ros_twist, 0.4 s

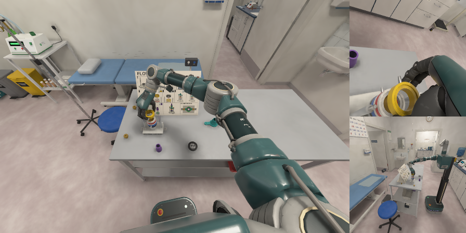R 561 56 1011, 0 1 -100, -66 76 1, 49, tips 15 11 124, 24 74 125, 6 74 126, -10 43 56, -22 41 51. Base. Head -10 52. Camera 130 -15 1514, 61 -11 -79, -17 -98 0

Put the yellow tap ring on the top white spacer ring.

twist: {linear: {x: -0.002, y: -0.004, z: -0.040}, angular: {x: 0.00, y: -0.02, z: -0.05}}
gripper: {position: 0.034}
thumb: {thumb_x: 0.000, thumb_y: 0.000, thumb_z: 0.000}
index: {index_x: 0.000, index_y: 0.000, index_z: 0.000}
middle: {middle_x: 0.000, middle_y: 0.000, middle_z: 0.000}
ring: {ring_x: 0.000, ring_y: 0.000, ring_z: 0.000}
little: {little_x: 0.000, little_y: 0.000, little_z: 0.000}
cmd_vel: {linear: {x: 0.000, y: 0.000}, angular: {z: 0.000}}
head: {pan: 0.00, tilt: 0.00}
